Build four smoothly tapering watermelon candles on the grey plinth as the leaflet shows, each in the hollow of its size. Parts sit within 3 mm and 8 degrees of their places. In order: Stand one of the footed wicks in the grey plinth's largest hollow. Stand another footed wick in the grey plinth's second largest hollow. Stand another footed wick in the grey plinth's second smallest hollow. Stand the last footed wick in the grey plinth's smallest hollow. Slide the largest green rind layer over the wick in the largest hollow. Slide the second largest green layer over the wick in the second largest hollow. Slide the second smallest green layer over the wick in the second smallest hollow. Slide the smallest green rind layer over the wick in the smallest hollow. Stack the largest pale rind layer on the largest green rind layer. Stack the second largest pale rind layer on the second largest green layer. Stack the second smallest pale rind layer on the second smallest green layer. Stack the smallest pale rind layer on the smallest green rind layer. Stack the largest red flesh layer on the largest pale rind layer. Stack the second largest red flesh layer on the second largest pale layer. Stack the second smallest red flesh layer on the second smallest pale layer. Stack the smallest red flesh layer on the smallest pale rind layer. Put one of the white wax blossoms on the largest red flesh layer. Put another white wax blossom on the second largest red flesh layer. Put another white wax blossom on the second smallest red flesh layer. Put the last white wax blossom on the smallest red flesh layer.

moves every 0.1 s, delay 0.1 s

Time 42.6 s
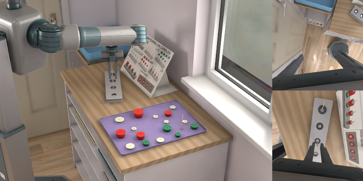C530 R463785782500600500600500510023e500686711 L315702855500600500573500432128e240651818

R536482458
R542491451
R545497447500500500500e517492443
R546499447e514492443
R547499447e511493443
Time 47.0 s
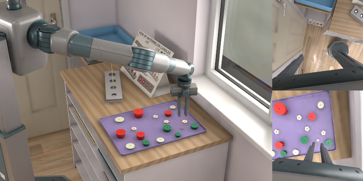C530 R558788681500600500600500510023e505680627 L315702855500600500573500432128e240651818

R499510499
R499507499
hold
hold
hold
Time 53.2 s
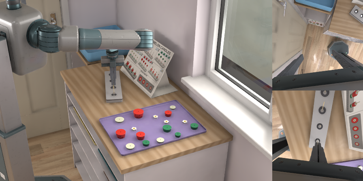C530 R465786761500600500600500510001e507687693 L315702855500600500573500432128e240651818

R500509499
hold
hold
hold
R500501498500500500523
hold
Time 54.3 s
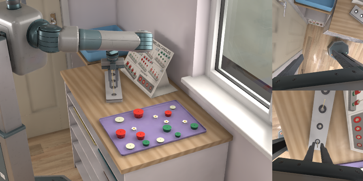C530 R465788761500600500600500510024e506688693 L315702855500600500573500432128e240651818

R512470484e508478480
R523473472500500500507e510478467
R533484460e511483452
R539497451500500500514e509491444
R542506447
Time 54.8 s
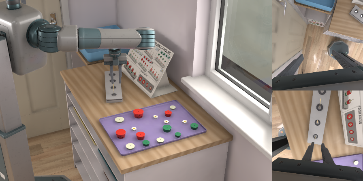C530 R473778752500600500600500510044e510681679 L315702855500600500573500432128e240651818

R543509446500500500515
R544511447
R544511447
R544511446e495498445
R543511446e493497446
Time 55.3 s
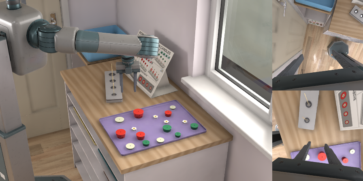C530 R489782733500600501600500510061e511680658 L315702855500600500573500432128e240651818

R543511446e492495452
R544511447
R543511447
R544510447
R543511447
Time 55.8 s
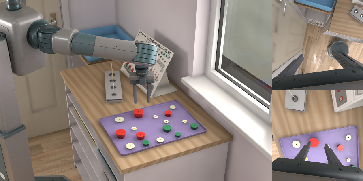C530 R508787712500600501600500510061e508679636 L315702855500600500573500432128e240651818

R543511447
R543511447e489499473
R542510448e490499477
R541510451e492497482
R534511457
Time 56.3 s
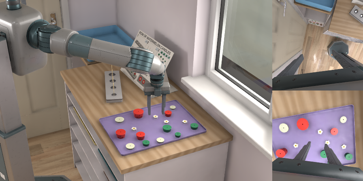C530 R526792691499600500600501510061e503679622 L315702855500600500573500432128e240651818

R527511467
R518510478
R510510487
R505508493
R502506497
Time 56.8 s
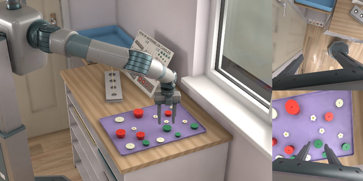C530 R538797677500600500600500510061e501680618 L315702855500600500573500432128e240651818

R500504498
hold
hold
hold
hold
hold
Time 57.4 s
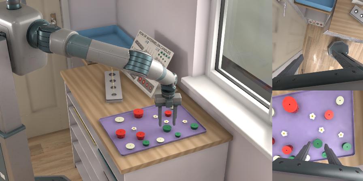C530 R538798677500600500600500510061e501680619 L315702855500600500573500432128e240651818

R499499500
R499499501
hold
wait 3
R500505499
R500511498
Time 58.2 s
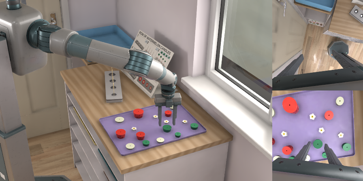C530 R538798677500600500600500510061e502680619 L315702855500600500573500432128e240651818

R500515498
R500515499
R500512500
R500508500
R499504500
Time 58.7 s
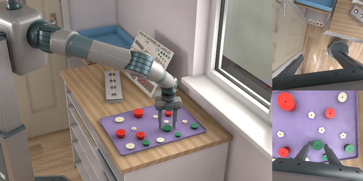C530 R538804677500600500600500510061e502683621 L315702855500600500573500432128e240651818

hold
hold
R499500499500500500479
hold
hold
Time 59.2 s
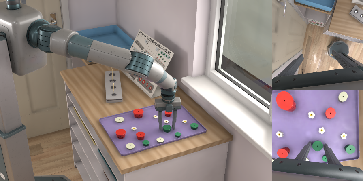C530 R538805677500600500600500510046e503683622 L315702855500600500573500432128e240651818

hold
R499498499
R499490500
R497481504
R489475520
R480474537
R471478553e510494522
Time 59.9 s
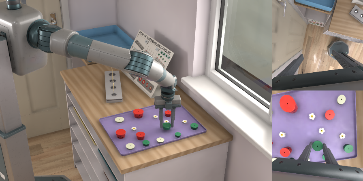C530 R537801679500600500600500510046e502682620 L315702855500600500573500432128e240651818

R467482560e513496531
R466486563e515499540
R465487564e514501542
R465487564e514501547
R464487564e513500550
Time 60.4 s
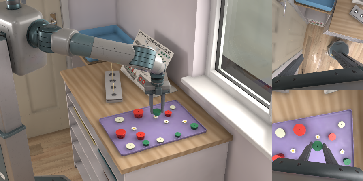C530 R525793702500600500600500510046e507680633 L315702855500600500573500432128e240651818

R465487563
R465486564
R465486564
R465487564
R465487563e502501562
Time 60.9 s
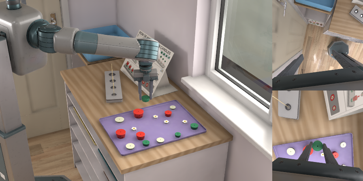C530 R510788729500600500600500510046e511681654 L315702855500600500573500432128e240651818

R465487563e500498562
R465486563e497497563
R465487563e493500565
R465486564501500500500e490501563
R465487563e486501566
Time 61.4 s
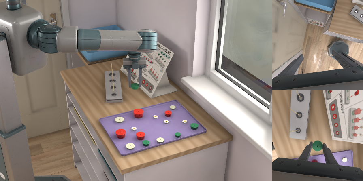C530 R495783755500600500600500510046e510680679 L315702855500600500573500432128e240651818

R466487563e483501565
R466486563e480498564
R466486563
R465486563
R465487563
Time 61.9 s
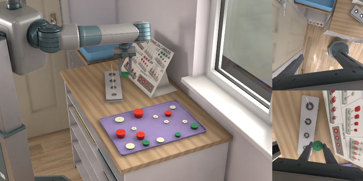C530 R479778785500600500600500510046e501680710 L315702855500600500573500432128e240651818

R466487562
R466487562
R468488559
R472492550
R478496539
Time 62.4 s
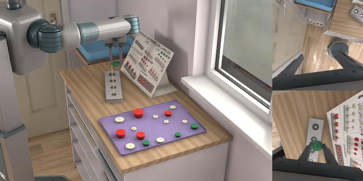C530 R466773808500600500600500510046e489681729 L315702855500600500573500432128e240651818

R486501524
R492504514
R497505506
R499505502
hold
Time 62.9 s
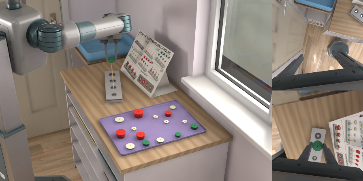C530 R459774820500600500600500510046e480683739 L315702855500600500573500432128e240651818

hold
hold
hold
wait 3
R500499497
hold
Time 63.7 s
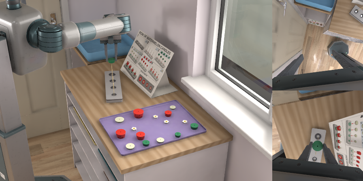C530 R459775820500600501600500510046e479683740 L315702855500600500573500432128e240651818

hold
hold
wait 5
R500501505
R499505511
R498510514
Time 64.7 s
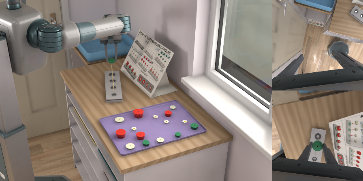C530 R459775821500600500600500510046e478684741 L315702855500600500573500432128e240651818

R498514513
R499518508
R500523503
R501528499
R500532498
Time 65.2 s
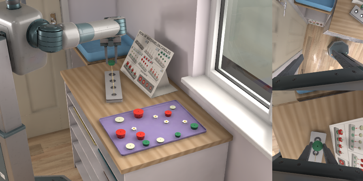C530 R459782825500600500600500510046e474688744 L315702855500600500573500432128e240651818

R499535498
R500534499
R500531499
R500525499
R500518499
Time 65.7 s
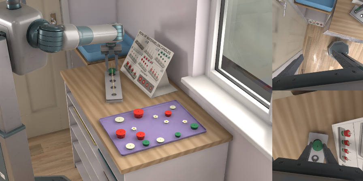C530 R459796825500600500600500510046e469697745 L315702855500600500573500432128e240651818

R500511499
R500505498
hold
hold
R500499498500500500513
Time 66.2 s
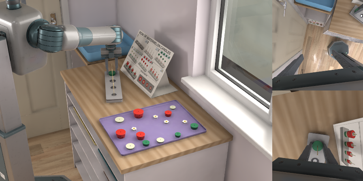C530 R459801825500600501600500510046e467701746 L315702855500600500573500432128e240651818

hold
hold
hold
R500497498
R500489498
R501479498
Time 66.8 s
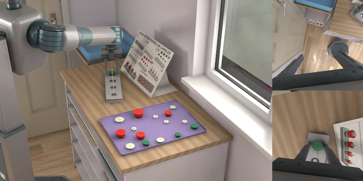C530 R459800825500600500600500510059e467701746 L315702855500600500573500432128e240651818

R503462495
R507451488500501500500
R516448477500502500500
R526455463500504500500
R535472452500506501500e543475461
